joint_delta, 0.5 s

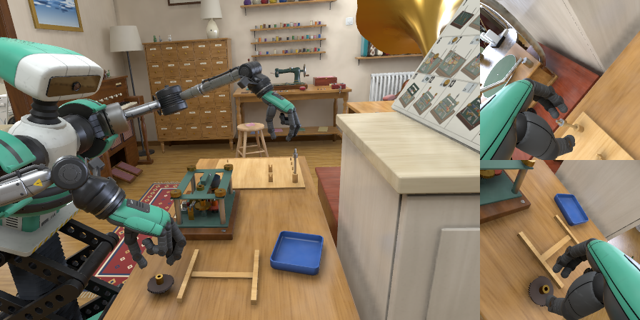R joints 88 95 -60 130 86 -62 19, 479 -301 75, 0 -1 -100, 94 33 0, 34, tips 14 23 125, 24 71 125, 6 72 125, -10 40 66, -22 39 59. L joints 120 30 -82 57 87 -71 8, 739 172 173, -2 -1 -100, -94 34 1, 33, tips 15 -22 124, 24 -70 125, 6 -71 125, -10 -40 66, -21 -39 59. Torso joints 114. Base. Camera 690 -790 435, -8 94 -33, 100 7 -6

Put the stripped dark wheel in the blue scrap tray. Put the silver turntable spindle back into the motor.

R493505493504492512501501t499499500i500500500m500500500r500500499l500500500 L484425483359460537519499t500500500i500500500m500501500r500500500l500500500 B500500500
